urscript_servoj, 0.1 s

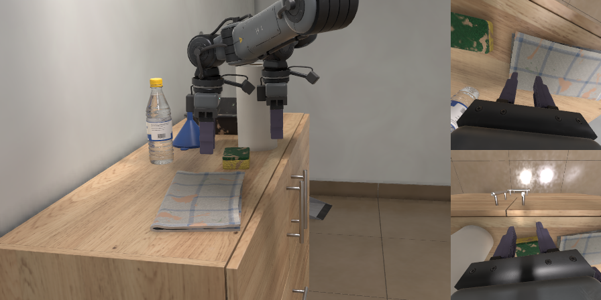R joints -46 28 -24 114 1 -62 36, 86 -213 883, 0 0 -100, 1 100 0, 42. L joints -4 -4 -60 79 38 -76 23, 244 -79 885, 5 0 -100, 0 100 0, 34. Torso joints 678. Base. Camera 131 1029 1173, 6 -96 -26, -100 -6 -4
servoj([-0.8037, 0.4813, -0.4253, 1.9957, 0.0133, -1.0881, 0.6262]) # right
rq_move(140) # right
servoj([-0.0682, -0.0778, -1.0528, 1.3743, 0.6595, -1.3333, 0.3985]) # left
rq_move(161) # left
set_torso([0.678])
set_base([0.000, 0.000, 0.0000])

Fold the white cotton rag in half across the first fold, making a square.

servoj([-0.8277, 0.4893, -0.4041, 1.9969, -0.0025, -1.0644, 0.6320]) # right
servoj([-0.0505, -0.1506, -1.0068, 1.2897, 0.6206, -1.3520, 0.3963]) # left
